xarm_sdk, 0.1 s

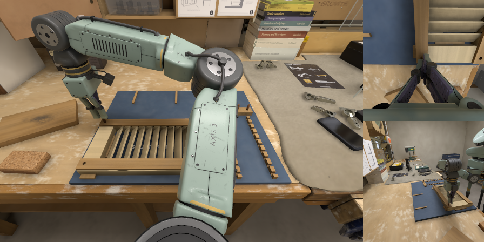R 625 272 95, 1 0 -100, -100 -1 -1, 0. Base. Head 0 44. Camera 237 0 434, 72 0 -69, 0 -100 0
arm.set_servo_cartesian([625.3, 272.3, 95.1, -179.7, -0.2, -89.7])
arm.set_gripper_position(0)
base.move(0.0, 0.0, 0.0)
head.move(0.1, 43.9)

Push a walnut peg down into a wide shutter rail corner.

arm.set_servo_cartesian([626.3, 272.3, 81.1, -179.8, -0.2, -89.8])
